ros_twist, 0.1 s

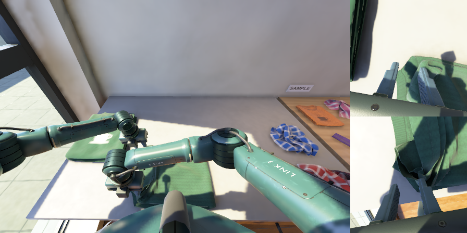R 303 163 858, -1 2 -100, 0 -100 -2, 33. L 512 169 858, 17 -10 -98, 1 -99 11, 33. Base. Head 0 41. Camera 113 0 1403, 75 0 -66, 0 -100 0

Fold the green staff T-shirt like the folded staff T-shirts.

right_twist: {linear: {x: 0.001, y: 0.005, z: 0.074}, angular: {x: 0.12, y: 0.01, z: 0.00}}
right_gripper: {position: 0.036}
left_twist: {linear: {x: 0.002, y: 0.004, z: 0.074}, angular: {x: 0.16, y: -0.02, z: 0.00}}
left_gripper: {position: 0.036}
cmd_vel: {linear: {x: 0.000, y: 0.000}, angular: {z: 0.00}}
head: {pan: 0.00, tilt: 0.00}
